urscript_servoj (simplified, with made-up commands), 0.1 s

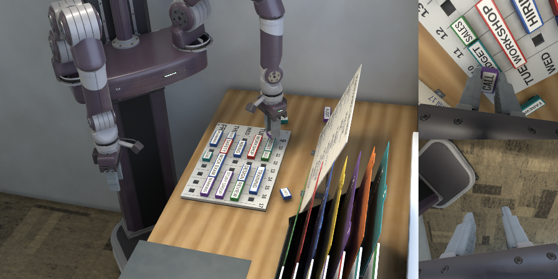R joints 0 44 20 126 0 -10 116, 317 -188 78, 0 0 -100, 90 -43 0, 42. L joints 32 34 43 103 43 -1 18, 301 341 54, -1 1 -100, -100 -5 1, 24. Torso joints 808. Base. Camera 1584 -374 1106, -75 29 -59, 41 91 -8
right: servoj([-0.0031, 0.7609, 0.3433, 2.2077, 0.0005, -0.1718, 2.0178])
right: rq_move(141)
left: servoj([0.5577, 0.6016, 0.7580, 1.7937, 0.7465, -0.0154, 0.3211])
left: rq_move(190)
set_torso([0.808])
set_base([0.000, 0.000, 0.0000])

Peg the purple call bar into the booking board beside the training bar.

right: servoj([-0.0018, 0.7616, 0.3432, 2.2069, -0.0052, -0.1713, 2.0221])
left: servoj([0.3882, 0.7505, 0.5183, 1.8754, 0.9064, -0.0022, 0.4878])
left: rq_move(255)
set_base([0.000, 0.000, -0.0004])
